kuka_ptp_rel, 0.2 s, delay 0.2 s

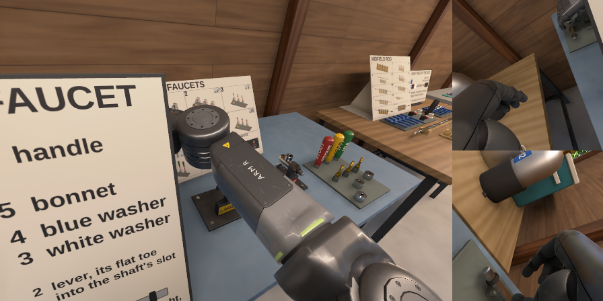R joints 105 12 -104 62 112 -25 -42, 690 72 62, 49 14 -86, 19 94 27, 12, tips 15 28 125, 15 67 126, 6 43 74, -10 40 66, -21 39 59. L joints 113 69 -50 132 97 -110 62, 342 271 236, 0 0 -100, -100 0 0, 96, tips 15 12 123, 21 -106 124, 4 -106 125, -13 -107 122, -28 -104 102. Torso joints 198. Base. Head -45 29. Camera 131 -61 440, 55 -62 -57, -69 -71 10

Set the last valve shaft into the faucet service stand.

R: PTP_REL {A1 -0.06, A2 -0.02, A3 0.06, A4 -0.09, A5 0.05, A6 -0.05, A7 -0.11}
L: PTP_REL {A1 -0.02, A2 -0.05, A3 -0.03, A4 -0.04, A5 -0.06, A6 0.00, A7 -0.02}
